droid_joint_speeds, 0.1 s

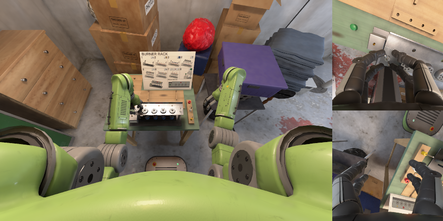R joints 17 -11 68 54 123 144 -5, 488 -326 142, 0 0 -100, -35 94 0, 98, tips 18 -57 147, 18 56 147, -18 56 147, -18 -57 147. L joints -1 -40 96 51 129 136 -122, 437 193 156, 1 0 -100, 31 -95 0, 13, tips 19 16 146, 18 -13 147, -18 -16 147, -18 12 147. Torso joints 764. Base. Head 0 62. Camera 97 -1 786, 47 0 -88, 0 -100 0

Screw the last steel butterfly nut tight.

[-0.09, 0.00, 0.07, -0.03, -0.09, 0.12, 0.08, 0.25, 0.000, 0.041, 0.000, 0.000, -0.013, 0.000, 0.000, -0.013, 0.000, 0.000, 0.023, 0.000, 0.00, 0.02, 0.04, 0.03, -0.11, 0.16, -0.12, 1.00, 0.000, 0.000, 0.000, 0.000, -0.040, 0.015, 0.000, 0.000, 0.000, 0.000, 0.041, 0.017, -0.034, 0.000, 0.000, 0.00, 0.00, 0.00]
